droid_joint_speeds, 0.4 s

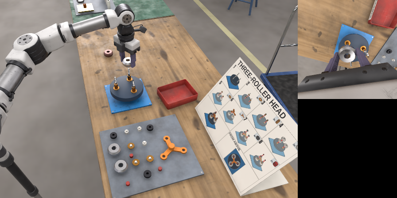R joints -85 97 84 66 86 98 150, 632 498 161, 0 0 -100, 75 -66 0, 52. Torso joints 629. Base. Camera 706 -386 842, 2 69 -72, 100 -2 1

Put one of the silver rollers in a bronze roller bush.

[-0.01, -0.05, 0.03, 0.04, 0.03, -0.05, -0.02, 0.64, 0.000, 0.000, 0.000, 0.000]
